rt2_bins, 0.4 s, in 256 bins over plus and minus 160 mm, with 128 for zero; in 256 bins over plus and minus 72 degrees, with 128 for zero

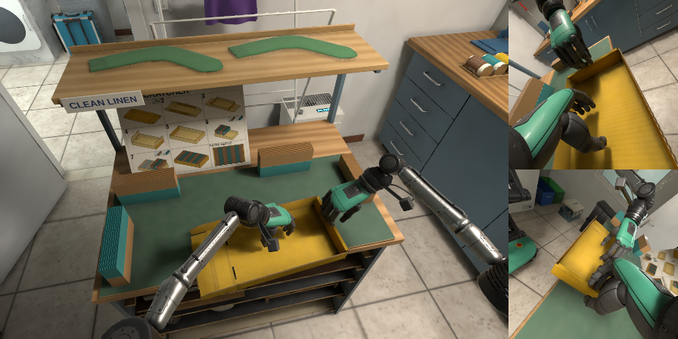R 577 -167 929, 2 5 -100, -9 99 5, 19, tips 15 29 125, 21 63 125, 4 63 124, -12 65 121, -27 67 109. L 571 14 905, -2 1 -100, -36 93 2, 61, tips 15 -9 124, 21 -85 125, 4 -85 126, -12 -85 122, -27 -83 111. Base. Camera 183 162 1643, 66 -14 -74, -20 -98 1

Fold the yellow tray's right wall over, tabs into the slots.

0 126 173 146 125 128 124 200 128 128 128 128 127 128 128 127 128 128 128 128 128 128 128 144 183 147 126 125 168 94 128 128 128 128 128 128 128 128 128 128 128 128 128 128 128 128 128 128
